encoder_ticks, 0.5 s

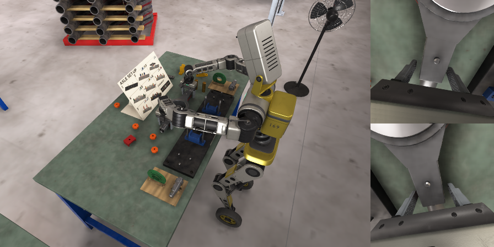R joints 74 36 -87 67 -99 79 -57, 543 -245 844, 0 0 -100, 100 -1 0, 76. L joints 89 13 -117 60 -76 66 -45, 544 96 844, -1 0 -100, -100 0 1, 76. Torso joints 425. Base. Camera 12 930 1933, 29 -61 -74, -90 -43 1
2893,2453,1056,2814,918,2951,1399,76,3063,2193,718,2736,1179,2804,1533,76,425,0,0,2048

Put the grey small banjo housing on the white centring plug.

2888,2451,1055,2810,917,2945,1392,36,3057,2190,716,2731,1176,2799,1533,36,425,0,0,2048
